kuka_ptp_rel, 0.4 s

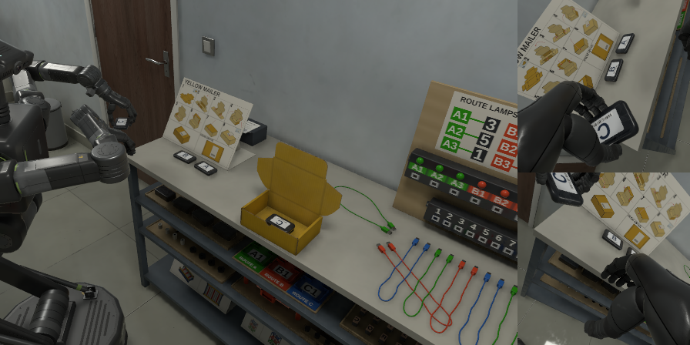R joints 98 -8 -87 110 58 -83 79, 297 202 978, 1 1 -100, 76 65 1, 71, tips 15 4 124, 21 89 125, 4 90 125, -12 90 122, -27 92 108. L joints 76 117 -62 138 88 -58 28, 294 408 1012, 1 0 -100, -100 0 -1, 52, tips 16 -9 124, 21 -76 125, 4 -77 125, -12 -76 122, -28 -72 109. Torso joints 262. Base. Camera 582 -1200 1805, 16 82 -54, 99 -14 7

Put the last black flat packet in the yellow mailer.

R: PTP_REL {A1 0.01, A2 -0.20, A3 -0.03, A4 -0.21, A5 0.02, A6 -0.02, A7 -0.03}
R: GRIP(71.0)
L: PTP_REL {A1 0.03, A2 0.14, A3 -0.20, A4 -0.14, A5 0.11, A6 0.20, A7 -0.29}
L: GRIP(37.4)
SET_base({forward 56.6, left -118.0, turn_left 8.16})
